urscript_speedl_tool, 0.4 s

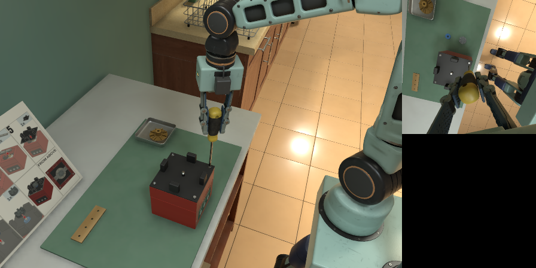R 58 545 643, 0 100 0, 99 0 16, 31. Base. Camera 855, 3 67 74, 100 -5 0

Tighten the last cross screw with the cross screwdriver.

speedl(in_tool([0.003, 0.004, 0.008, 0.00, 0.00, 0.00]), a=5)
rq_move(255)
set_base([0.000, 0.000, 0.000])
